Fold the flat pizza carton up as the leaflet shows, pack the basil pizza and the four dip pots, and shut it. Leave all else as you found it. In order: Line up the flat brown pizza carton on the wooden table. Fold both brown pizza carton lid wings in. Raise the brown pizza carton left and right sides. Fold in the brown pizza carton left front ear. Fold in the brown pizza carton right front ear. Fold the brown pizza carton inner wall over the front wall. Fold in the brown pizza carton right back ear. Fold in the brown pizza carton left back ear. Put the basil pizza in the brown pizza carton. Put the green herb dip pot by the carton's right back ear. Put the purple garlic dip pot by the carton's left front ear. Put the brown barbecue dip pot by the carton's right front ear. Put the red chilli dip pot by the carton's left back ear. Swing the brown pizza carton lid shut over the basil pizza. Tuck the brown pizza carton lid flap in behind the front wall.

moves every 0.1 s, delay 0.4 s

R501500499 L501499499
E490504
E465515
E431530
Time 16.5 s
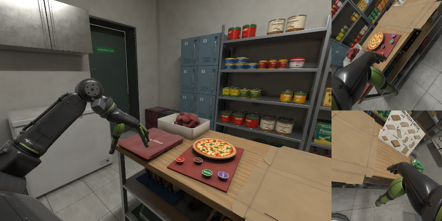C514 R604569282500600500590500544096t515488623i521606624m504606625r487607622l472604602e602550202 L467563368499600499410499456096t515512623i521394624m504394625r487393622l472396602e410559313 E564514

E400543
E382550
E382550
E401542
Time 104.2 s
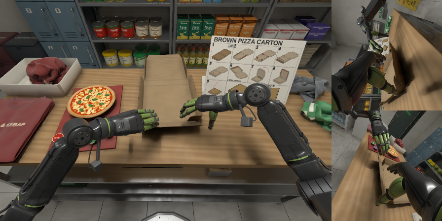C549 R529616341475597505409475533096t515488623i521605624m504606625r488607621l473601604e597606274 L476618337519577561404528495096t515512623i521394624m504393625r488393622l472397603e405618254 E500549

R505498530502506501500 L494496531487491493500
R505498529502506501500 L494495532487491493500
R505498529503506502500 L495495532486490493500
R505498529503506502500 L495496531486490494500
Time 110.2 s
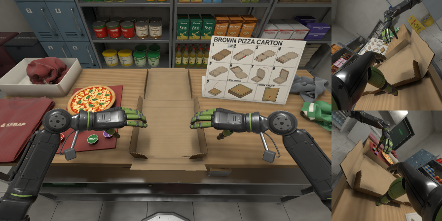C549 R537617326460588528411456510096t515488623i521605624m504606625r488607621l472603603e609607249 L467618326540588527410544492096t515512623i521394624m504393625r488393622l472397603e401616252 E500549

R504500491509484500500 L496500492509516499500
R504500491509484501500 L496500491509516499500
R504500491509484501500 L496500491509516499500
R504499491508484501500 L496500491509516499500
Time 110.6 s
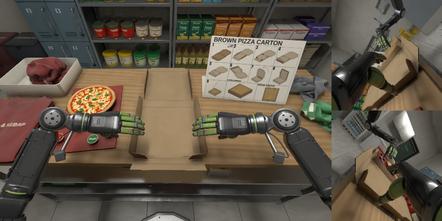C549 R538618322453583529412456482096t515488623i521605624m504606625r488607621l472603603e609607250 L465618323548583528412544520096t515512623i521394624m504393625r488393622l472397603e400615253 E500549

R504500491508484500500 L496500491509517500500
R504500491509484500500 L496500491509517500500
R503500491509483501500 L496500491509516499500
R503500491509483501500 L495500491509516499500
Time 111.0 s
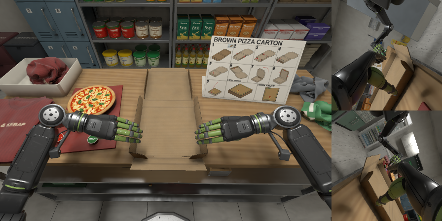C549 R540618319445579527420459456096t515488623i521605624m504606625r488607621l472603603e608607252 L464618319556579526421541546096t515512623i521394624m504393625r488393622l472397603e399614255 E500549

R503500491509484500500 L496500491509516500500
R504500491509484500500 L496500492509516500500e494491509
R504500491509484500500 L496499492509516499500e489487509
R503499492509484501500 L496499492509516499500e488485509
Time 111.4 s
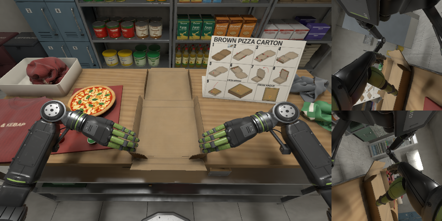C549 R541618315438575523434466433096t515488623i521605624m504606625r488607621l472603603e607607255 L462618316563575522436534569096t515512623i521394624m504393625r488393622l472397603e399613258 E500549

R503499492509484501500e504492509 L496500491509516499500e489486509
R504500492509484500500e509487509 L496500491509516500500e490486510
R505500491509484500500e510485509 L496500491509517500500e491486510
R504499491509484501500e508486509 L497499492509516499500e492486510
